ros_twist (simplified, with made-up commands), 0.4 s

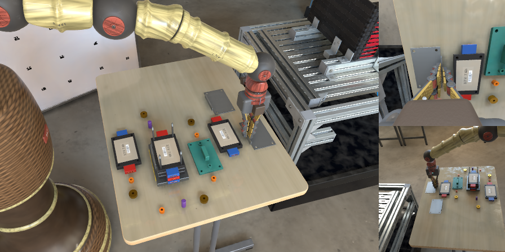R 855 -57 725, 1 0 -100, -99 -11 -1, 3. Camera 512 -713 1538, 14 66 -74, 98 -20 1

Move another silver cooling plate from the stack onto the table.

twist: {linear: {x: 0.000, y: 0.000, z: 0.000}, angular: {x: 0.00, y: 0.00, z: 0.00}}
gripper: {position: 0.016}
